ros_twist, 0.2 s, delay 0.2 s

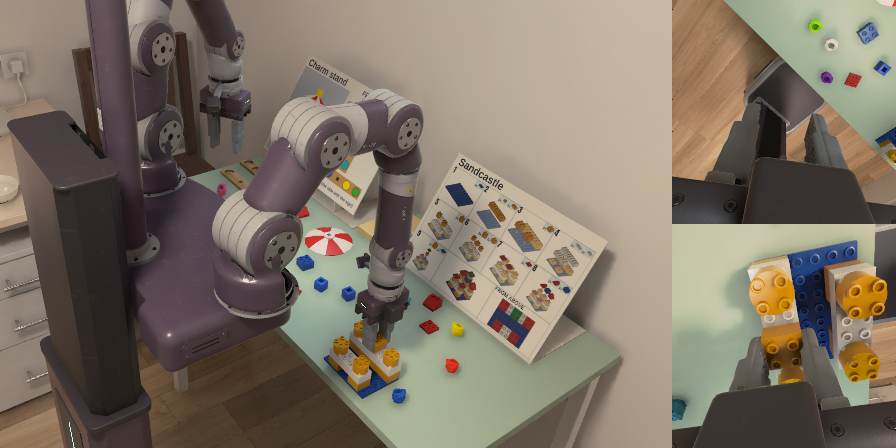R 362 -159 69, -2 1 -100, -100 0 2, 30. L 275 283 325, 1 0 -100, 57 -82 0, 41. Base. Camera -396 -916 1057, 53 64 -56, 80 -60 7

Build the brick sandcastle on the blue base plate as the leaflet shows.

right_twist: {linear: {x: -0.004, y: 0.000, z: -0.027}, angular: {x: 0.00, y: 0.00, z: 0.00}}
right_gripper: {position: 0.000}
left_twist: {linear: {x: -0.002, y: 0.001, z: 0.000}, angular: {x: 0.00, y: 0.00, z: 0.00}}
left_gripper: {position: 0.041}
cmd_vel: {linear: {x: 0.000, y: 0.000}, angular: {z: 0.00}}
